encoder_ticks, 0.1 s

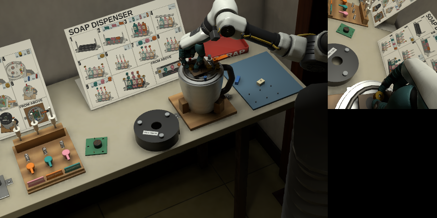R joints 9 31 113 32 -82 14, 476 -332 1002, 0 10 -99, 100 2 0, 4, tips 17 33 124, 15 62 125, 7 44 66, -10 40 59, -22 40 54. Torso joints 452. Base. Camera 206 1011 2150, 19 -69 -70, -98 -20 -7
2155,2397,3339,2414,1115,2202,4,17,33,124,15,62,125,7,44,66,-10,40,59,-22,40,54,452,0,0,2048

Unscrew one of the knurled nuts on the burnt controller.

2169,2282,3348,2176,1047,2361,6,16,32,124,15,63,125,7,44,67,-10,40,59,-21,40,54,452,0,0,2048
